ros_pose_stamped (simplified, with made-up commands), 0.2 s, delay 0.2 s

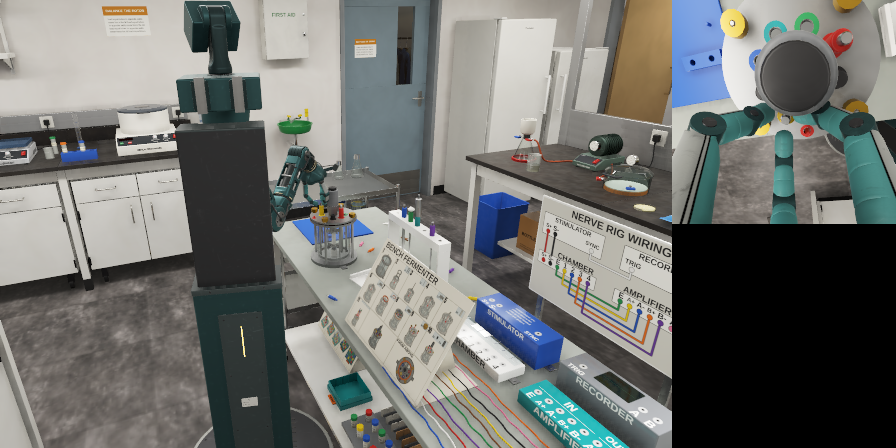R 465 -296 248, 10 -22 -97, -88 44 -19, 21, tips 0 -19 153, 16 9 152, -17 10 153. Base. Camera -1281 -108 875, 91 -13 -38, -15 -99 -2
pose: {position: {x: 0.4649, y: -0.2961, z: 0.2483}, orientation: {x: 0.513, y: -0.849, z: 0.121, w: 0.012}}
gripper: {position: 0.0211}
thumb: {thumb_x: 0.0000, thumb_y: -0.0189, thumb_z: 0.1528}
index: {index_x: 0.0160, index_y: 0.0093, index_z: 0.1519}
middle: {middle_x: -0.0166, middle_y: 0.0096, middle_z: 0.1527}
base: {forward: 0.0000, left: 0.0000, turn_left: 0.000}

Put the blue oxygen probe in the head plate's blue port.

pose: {position: {x: 0.4860, y: -0.2462, z: 0.2679}, orientation: {x: 0.586, y: -0.802, z: 0.120, w: 0.002}}
gripper: {position: 0.0206}
index: {index_x: 0.0160, index_y: 0.0096, index_z: 0.1519}
middle: {middle_x: -0.0167, middle_y: 0.0091, middle_z: 0.1528}
base: {forward: -0.0002, left: 0.0000, turn_left: 0.000}
